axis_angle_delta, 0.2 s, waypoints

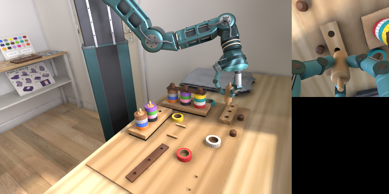R 381 391 113, 0 0 -100, -98 18 0, 22, tips 0 -19 152, 16 9 152, -17 10 152. Base. Camera 893 -65 436, -87 22 -45, 29 95 -10

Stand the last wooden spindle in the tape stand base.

position: -1.5 -3.5 3.5; rotation: -0.02 0.00 1.00 0.5; gripper: 0.7; thumb: 0.0 0.8 -0.4; index: -1.2 -0.7 -0.6; middle: 1.2 -0.6 -0.6
base: 0.0 0.0 0.0
